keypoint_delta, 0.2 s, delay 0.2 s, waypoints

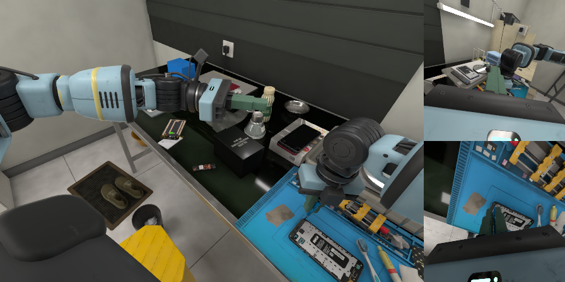R 240 435 257, -1 100 0, 99 1 -15, 7. L 104 219 367, 97 0 -23, -23 0 -97, 0. Base. Camera 507, 0 66 75, 100 0 0

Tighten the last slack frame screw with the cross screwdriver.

R502502500509500510491500490 L500500500499501497501501505 B500500500
